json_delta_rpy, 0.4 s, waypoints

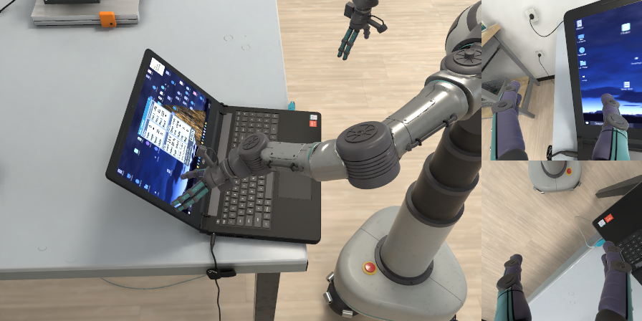R 325 28 191, 0 0 -100, 0 100 0, 83, tips 0 -50 96, 8 49 97, -8 49 97. L 331 588 166, 53 70 -47, 62 -70 -35, 83, tips 0 50 96, 8 -49 97, -8 -49 97. Camera -141 920 990, 42 -45 -79, -73 -69 0

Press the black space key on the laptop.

{"right": {"position": {"x": 0.0, "y": -0.2, "z": 0.1}}, "left": {"position": {"x": -42.9, "y": -136.9, "z": -48.5}, "rotation": {"roll": -3.4, "pitch": 17.2, "yaw": -15.5}, "thumb": {"thumb_x": 0.0, "thumb_y": 0.0, "thumb_z": 0.5}}}
